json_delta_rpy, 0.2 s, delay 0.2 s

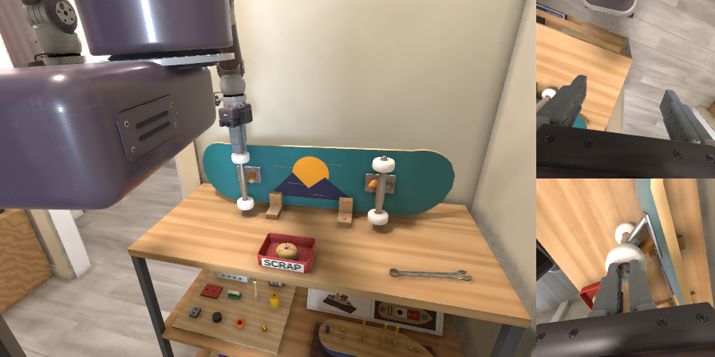R 569 -118 229, -1 -1 -100, 92 -39 -1, 13. L 328 150 351, 0 0 -100, 0 100 0, 94. Base. Camera -231 -328 495, 90 15 -41, 13 -99 -6

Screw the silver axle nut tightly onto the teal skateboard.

{"right": {"position": {"x": -0.1, "y": -0.5, "z": -0.1}, "rotation": {"roll": 0.4, "pitch": -0.1, "yaw": 0.0}, "grip": 0.26}}
